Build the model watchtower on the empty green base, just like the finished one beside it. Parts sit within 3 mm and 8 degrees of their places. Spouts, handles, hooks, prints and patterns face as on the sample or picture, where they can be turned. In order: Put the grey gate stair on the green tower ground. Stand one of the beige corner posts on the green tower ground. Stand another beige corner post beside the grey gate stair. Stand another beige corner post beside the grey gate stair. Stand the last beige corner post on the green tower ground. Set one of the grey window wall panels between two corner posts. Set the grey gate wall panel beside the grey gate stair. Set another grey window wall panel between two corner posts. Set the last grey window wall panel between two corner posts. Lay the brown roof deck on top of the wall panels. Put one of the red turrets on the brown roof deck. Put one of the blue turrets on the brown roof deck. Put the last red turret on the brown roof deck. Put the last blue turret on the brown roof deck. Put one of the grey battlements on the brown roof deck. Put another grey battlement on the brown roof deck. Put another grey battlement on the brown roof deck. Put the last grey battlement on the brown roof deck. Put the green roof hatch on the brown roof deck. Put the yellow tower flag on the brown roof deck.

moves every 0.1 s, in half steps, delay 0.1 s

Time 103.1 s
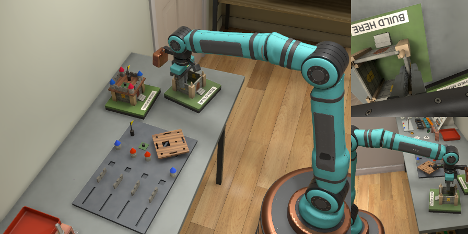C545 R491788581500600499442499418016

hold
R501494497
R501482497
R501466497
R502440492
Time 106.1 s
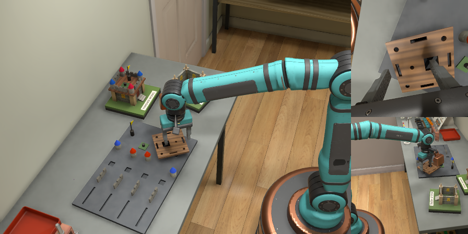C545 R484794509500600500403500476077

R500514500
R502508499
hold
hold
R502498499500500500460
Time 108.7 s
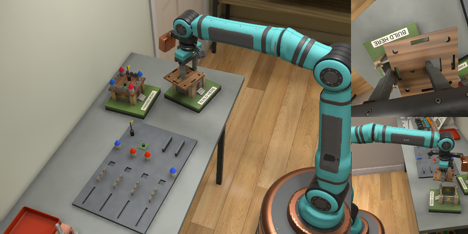C545 R498767580500600500434500425061

R521528596500482500500
R515544560
R507538526
hold
R502508499
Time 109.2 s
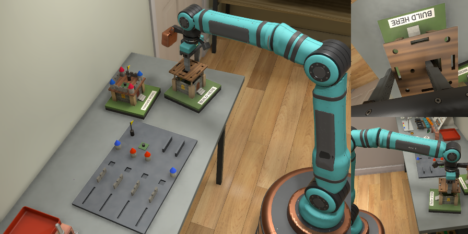C545 R501774596500600500442500418061

hold
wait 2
R502506499
R504514500
R504520500
R503518498
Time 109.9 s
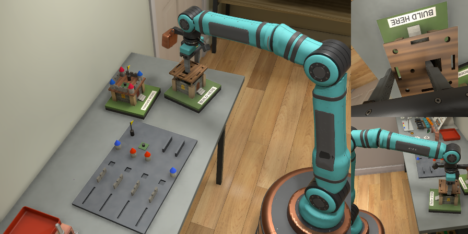C545 R502776596500600500442500419061

R501520497
R501524497
R502530499
R503528498
R503520498
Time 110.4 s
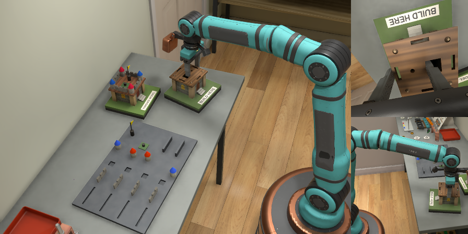C545 R502782596500600500442500419061

hold
hold
hold
R501502497
R501498497500500500511
hold
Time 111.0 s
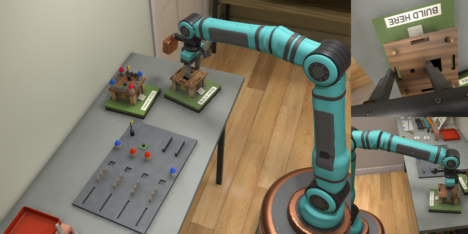C545 R502783596500600500442500419072

hold
hold
R502492499
R502482499
R500468496
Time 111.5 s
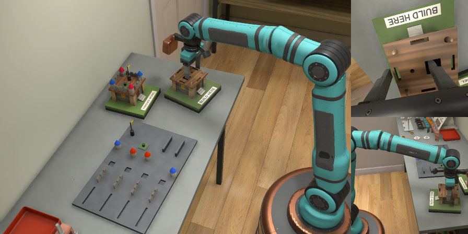C545 R502782596500600500442500419072

R494450480
R484440460
R469444427501498502500
R457460397501496502500
R448480376500494500500
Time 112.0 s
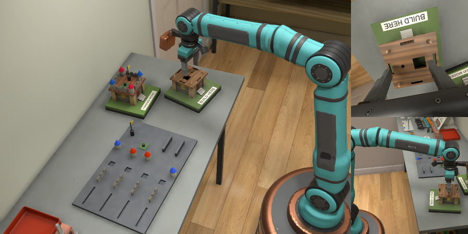C545 R498773589500600500442500418072

R445494367500492500468
R443506368500492500500
R443510368500492500500
R443510368498494501500
R443510368498494501500
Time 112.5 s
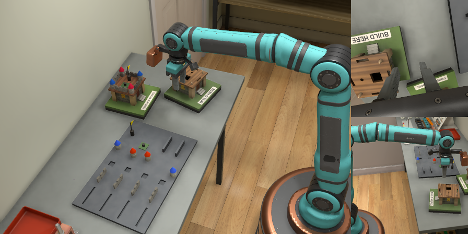C545 R485773559500600501447501415040

R443510368498494501500
R445510367498492501500
R442512366498492501500
R443512368498492501500
R443512368500494500500
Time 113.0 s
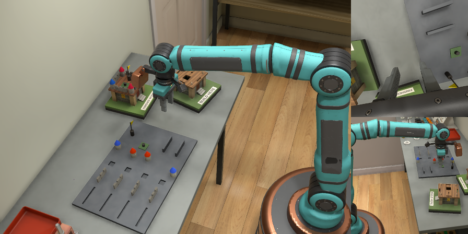C545 R473776532500600500452500412040

R443512368500494500500
R443512368500494500500
R444516369498494501500
R447526377498494501500
R454538392498494501500
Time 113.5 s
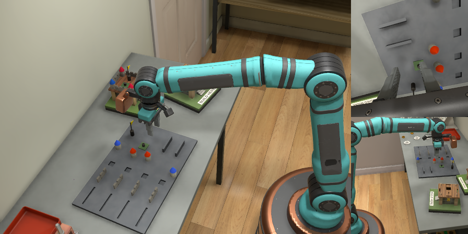C545 R462779507500600501455501411040

R466546422
R482544454
R494532480
hold
hold
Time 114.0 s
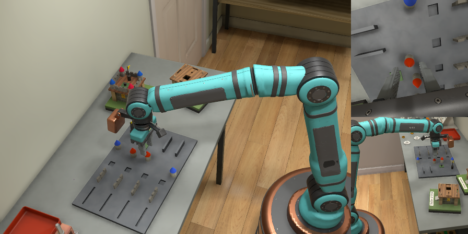C545 R457788494500600501457501410040

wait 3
R501498502
R502498503
hold
R502496503
hold
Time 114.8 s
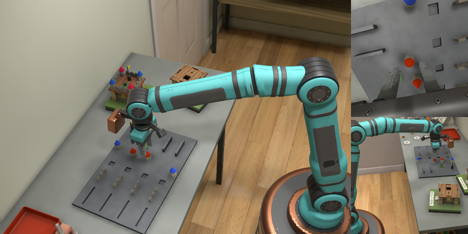C545 R457788494500600500457500410040

hold
hold
R502510499
R502526499
R502546499
R501558502
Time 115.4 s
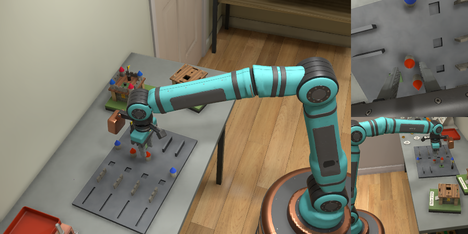C545 R457791494500600500457500410040

R501554502
R503544501
R502526499
hold
hold
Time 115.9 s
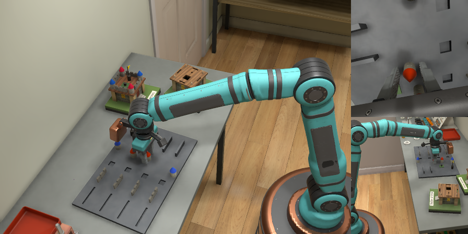C545 R456800494500600500457500410040

R503498501500500500460
hold
hold
hold
R500494500
R501484502
